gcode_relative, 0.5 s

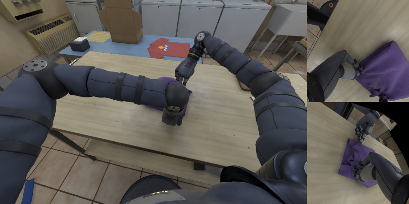R 534 -283 899, 5 5 -100, -61 79 1, 0, tips 16 37 126, 25 49 125, 7 52 126, -10 43 56, -22 42 51. L 402 -175 892, 66 -51 -55, 44 -34 83, 0, tips 16 -36 126, 22 -47 125, 8 -48 125, -10 -43 56, -22 -42 51. Base. Head -14 50. Camera 125 -19 1307, 62 -16 -76, -24 -97 0

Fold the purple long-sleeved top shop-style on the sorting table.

T1 G91 G1 X0.9 Y-0.7 Z1.6 A0.1 B0.5 C0.0 S1.8
T1 M100 (thumb) -1.9 -28.9 9.7
T1 M100 (index) 3.8 21.0 4.6
T1 M100 (middle) 1.0 19.7 5.7
T1 M100 (ring) 0.2 -2.5 7.0
T1 M100 (little) 0.7 -2.6 5.6
T2 G91 G1 X-1.1 Y0.1 Z1.5 A0.0 B0.0 C0.0 S1.4
T2 M100 (thumb) -1.8 28.7 9.2
T2 M100 (index) 4.9 -22.8 7.3
T2 M100 (middle) 1.8 -22.0 5.8
T2 M100 (ring) 0.1 1.5 4.8
T2 M100 (little) 0.6 2.1 5.7
